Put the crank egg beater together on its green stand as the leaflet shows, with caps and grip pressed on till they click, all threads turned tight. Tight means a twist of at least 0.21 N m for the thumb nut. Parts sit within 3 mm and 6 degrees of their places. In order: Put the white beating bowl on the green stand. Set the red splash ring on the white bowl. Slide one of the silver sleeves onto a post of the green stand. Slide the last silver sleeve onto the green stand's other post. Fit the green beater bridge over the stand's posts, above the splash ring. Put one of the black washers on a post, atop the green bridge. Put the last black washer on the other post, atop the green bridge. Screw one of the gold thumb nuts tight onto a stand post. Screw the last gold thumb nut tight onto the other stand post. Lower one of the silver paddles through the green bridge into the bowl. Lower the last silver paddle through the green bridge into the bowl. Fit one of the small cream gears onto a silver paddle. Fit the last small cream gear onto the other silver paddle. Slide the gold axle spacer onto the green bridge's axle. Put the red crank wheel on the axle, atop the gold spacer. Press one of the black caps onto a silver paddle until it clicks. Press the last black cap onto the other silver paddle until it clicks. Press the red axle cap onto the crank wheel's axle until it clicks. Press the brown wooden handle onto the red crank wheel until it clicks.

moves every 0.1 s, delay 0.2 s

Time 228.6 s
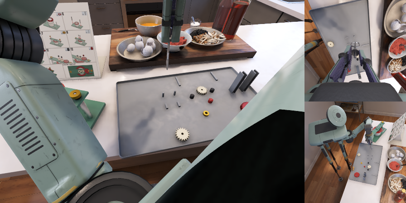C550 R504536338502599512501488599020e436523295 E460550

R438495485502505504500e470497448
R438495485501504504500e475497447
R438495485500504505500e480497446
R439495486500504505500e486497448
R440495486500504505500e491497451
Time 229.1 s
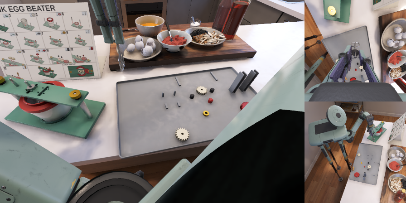C550 R472533330497599515509485599020e421522267 E460550

R440495486500504505500e494498454
R439495486500504505500e497498458
R439495487500503505500e500498462
R439495487499503505500e502498468
R443498489498504504500e502499476
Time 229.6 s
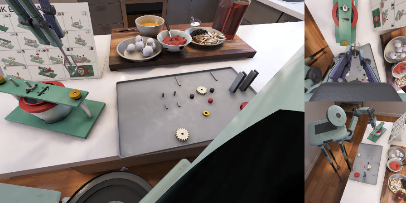C550 R440530322491598516517486598020e418522244 E460550

R453512496495503500500e498504489
R465527503492501496500e494508502
R479531507491501494500e493509508
R490524507494500495500e494507509
R496513504497500497500e496505505
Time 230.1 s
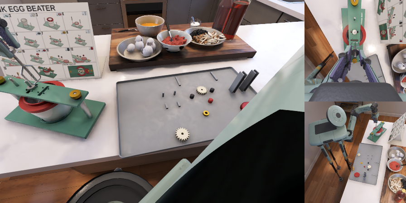C550 R419538320494600506521496598020e416524240 E460550

hold
hold
R501500500
R500501500
R499504501499500499500
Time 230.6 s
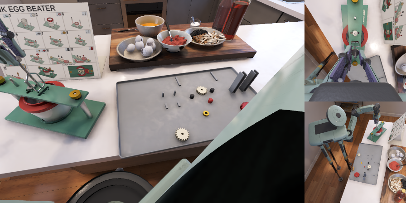C550 R418542321497600503521497598020e415525241 E460550

R498508501498500499500
R499509502498500499500
R499508502498500499500
hold
hold
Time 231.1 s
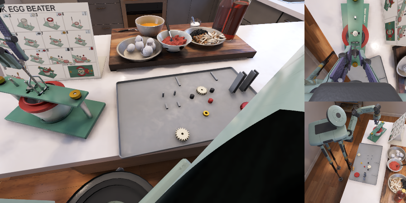C550 R417545322499600500521500598020e414527242 E460550

R500500500
hold
R500502500
R500509500
R500518500
R500530500
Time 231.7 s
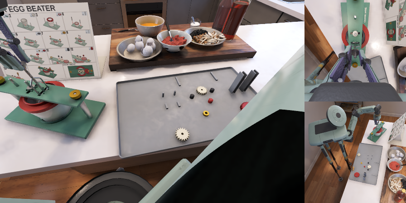C550 R417547322499600500521500598020e414528242 E460550

R500538500e491516490
R500537499e492516490
R500531499e493514493
R500522500e495511495
R500514500e497506497
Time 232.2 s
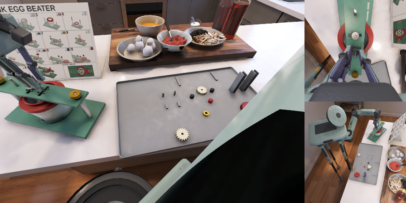C550 R417564322499600500521500598020e410535238 E460550

R500507500
R500504500
hold
hold
R500502500500500499512
hold
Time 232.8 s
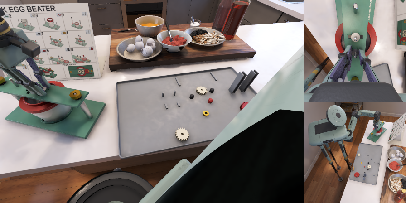C550 R417568322499600500521500598020e409537237 E460550

hold
R500502500
hold
hold
R500494500
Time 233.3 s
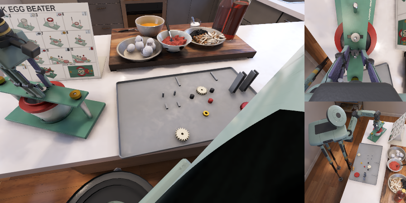C550 R417569322500600500521500598032e408538237 E460550

R501485500
R509478498500503500525
R522475496500507500500
R537481493500512501500
R547493490500515500500
R553503489499516500500
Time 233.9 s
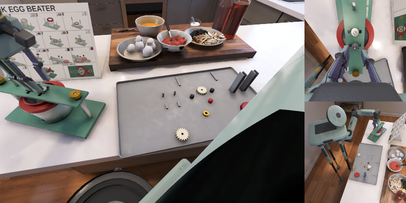C550 R423560321499600500528500596039e411533239 E460550

R554506489499517499500e502497505
R553507489499517499500
R554508489500517499500
R553511489500517499500
R552515489499516499500
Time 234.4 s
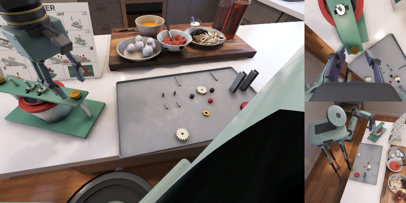C550 R450561316499600500555501584057e411531242 E460550

R553518489499516499500e503495521
R552520490500516499500e503497525
R551520490500516499500e500507539
R550521490499516498500e502510547
R551522490499516498500e506512555
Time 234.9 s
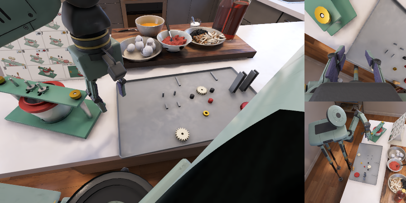C550 R477569310498600501577501564057e412531255 E460550

R551521490500516499500e512507555
R551520490500516499500e518509560
R550520490500515499500e525512564
R549521490500515499500e531512562
R549520490500515499500e537511560
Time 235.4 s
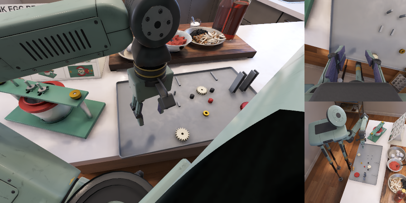C550 R504580305499600500592501540057e420535286 E460550

R542517491499513499500e536512551
R530512494500510499500e528507532
R518508497500506499500
hold
hold
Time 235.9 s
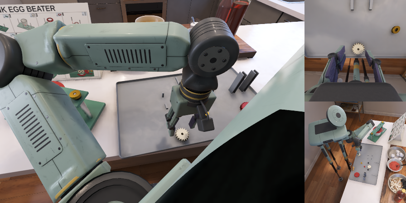C550 R525589301499600500598501518057e436538307 E460550

R500500500
hold
R500505500
R499514500
R499521500
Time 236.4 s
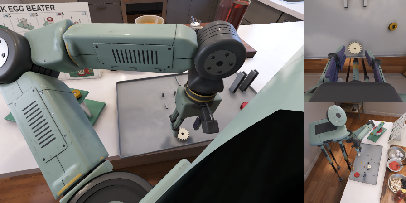C550 R526589301500600500599500517057e436538308 E460550

R500522500
R500517500
R500509500
R500503500
R500501500
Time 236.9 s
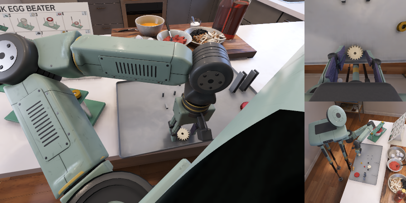C550 R526599301500600500599500517057e436541309 E460550

hold
R500500500500500500460
R500500500500500500460
R500500500500500500460
R500500500500500500460
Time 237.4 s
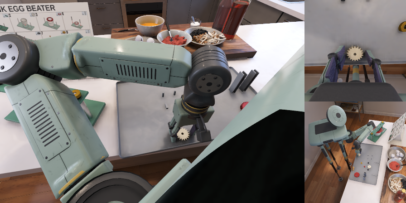C550 R526599301500600500599500517053e436542309 E460550

R500500500500500500460
R500500500500500500461
hold
hold
hold
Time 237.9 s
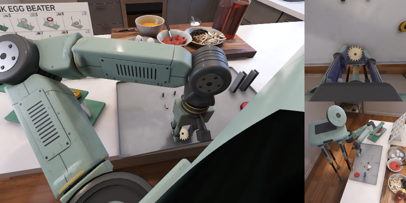C550 R526599301500600500599500517038e436542309 E460550

hold
R498490500
R494480501500499500500
R481472505500497500500
R466471509500496500500
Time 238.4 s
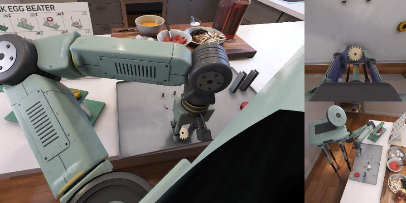C550 R524595301500600500598500518038e435541308 E460550

R456472511500494500500
R451474511500493500500
R451476511499494501500e468504458
R451476512499494501500e472494450
R451475512500493501500e477486443
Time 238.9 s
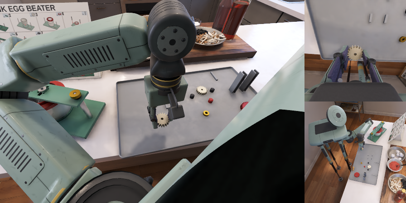C550 R503581306501600500596499527038e417546290 E460550

R450475512500493501500e482491449
R451476512500494501500e488489453
R450476513500494501500e493485452
R450477512500493501500e497486458
R449478512500493501500e498492467
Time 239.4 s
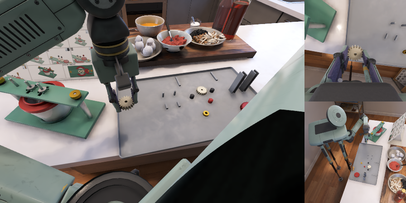C550 R477568312501600500592499538038e409541263 E460550

R448482513501493501500e500491469
R446486514501493501500e500494474
R446490513500493501500e502492478
R445493514500492501500e504491481
R445494514500492501500e502495488
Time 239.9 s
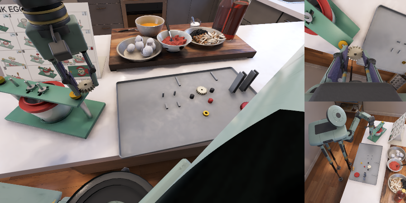C550 R449559318501600500587499550038e408537248 E460550

R445495514501493501500e500501496
R444497514501493501500
R445499514500493502500
R447500514500493502500
R449501513500493501500e501498508
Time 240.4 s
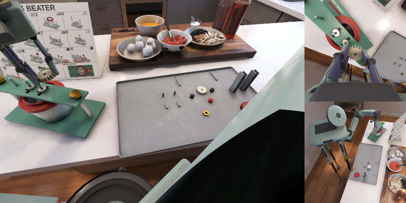C550 R420556325501600500579499561038e408537246 E460550

R459501511501494501500
R473500508501496501500
R487500505
R496501502
R499501501500500501500
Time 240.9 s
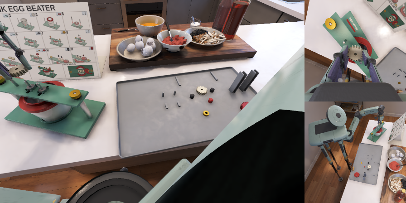C550 R402556329501600500574499567038e409537249 E460550

hold
hold
R501500500
R503501497
R507502492
R509505489
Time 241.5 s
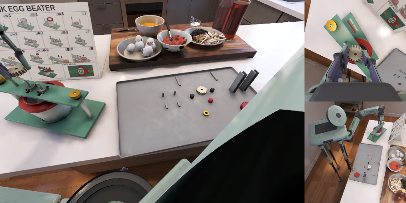C550 R403557329500600500574500567038e408537249 E460550

R510506489
R507508492500500500500
R504507496
R501507499
R500508500
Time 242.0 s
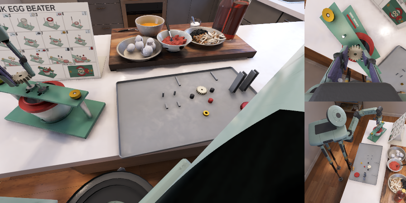C550 R406560324499600500574500567038e407539243 E460550

R499509500
R499510500
R500510500e499502495
R500511500e501497493
R500508500e502496494
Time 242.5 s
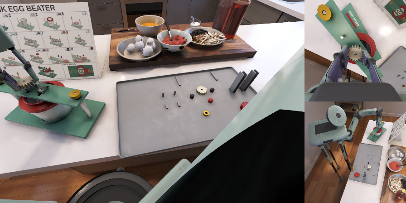C550 R406565324500600500574500567038e407541242 E460550

hold
R500501500
hold
hold
R500501500500500500512
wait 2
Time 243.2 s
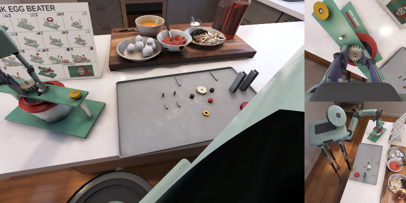C550 R406567324500600500574500567038e407540241 E460550

hold
hold
hold
R500494500
R500484500
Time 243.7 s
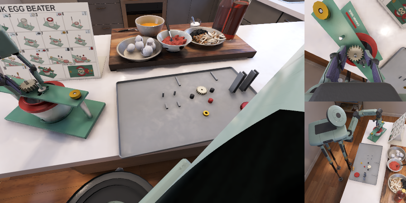C550 R406567324500600500574500567051e407540241 E460550

R505473501500499500500
R513463502500497500500
R527469505500493500506
R543488508500490500500
R553505510500488500500
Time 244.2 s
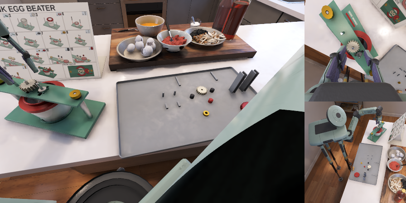C550 R412553325500600501570500571051e411533244 E460550

R556510510500487500500e509485507
R557510510500487500500e506491514
R556510509500487499500e502498520
R556512510500487499500e500503526
R554513510500488499500e501504530
